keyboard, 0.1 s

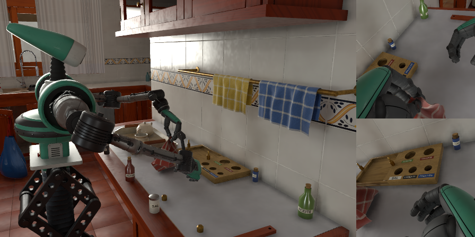R 13 484 1120, -49 54 68, 86 18 47, 34, tips 15 22 125, 21 71 125, 4 71 125, -12 71 121, -28 74 109. L -40 407 1299, -17 93 -31, -96 -9 25, 0, tips 17 -53 119, 24 -59 127, 3 -52 125, -13 -49 122, -28 -51 109. Base. Camera 591, 0 23 97, 100 1 0

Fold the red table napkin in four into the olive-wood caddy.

R> r1 w2 i1 q2 x1 thumb 0 1 0 L> d1 r4 e1
